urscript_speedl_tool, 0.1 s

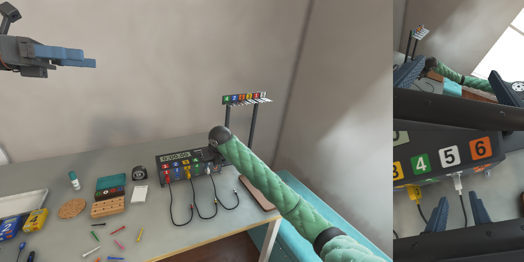R 66 544 686, -11 93 35, 95 0 31, 36. L -251 52 439, 95 13 28, 30 -25 -92, 110. Camera 643, 0 47 88, 100 0 0

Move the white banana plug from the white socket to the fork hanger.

speedl(in_tool([0.035, 0.000, 0.107, 0.00, 0.00, 0.00]), a=5) # right
rq_move(172) # right
speedl(in_tool([0.000, 0.000, 0.000, 0.00, 0.00, 0.00]), a=5) # left
rq_move(0) # left
